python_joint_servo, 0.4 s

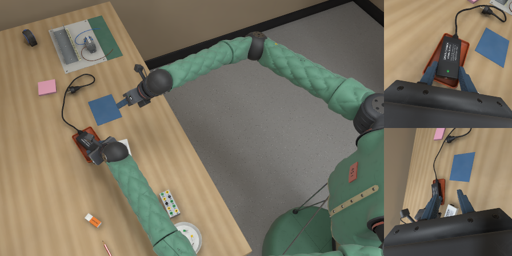R joints 83 41 -71 94 -129 77 89, 984 -214 180, 68 -1 -73, -45 -79 -41, 44. L joints 78 15 -76 65 -121 48 21, 1090 -84 33, 62 -40 -67, -55 -84 0, 49. Torso joints 516. Camera 646 519 1205, 6 -54 -84, -99 -15 3
right.servo_j([1.445, 0.711, -1.244, 1.645, -2.258, 1.345, 1.562])
right.gripper.move(0.044)
left.servo_j([1.353, 0.266, -1.334, 1.142, -2.104, 0.837, 0.358])
left.gripper.move(0.049)
torso.move(0.516)

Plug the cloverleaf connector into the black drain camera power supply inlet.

right.servo_j([1.444, 0.711, -1.245, 1.643, -2.258, 1.345, 1.562])
left.servo_j([1.348, 0.270, -1.332, 1.147, -2.110, 0.824, 0.362])
left.gripper.move(0.069)
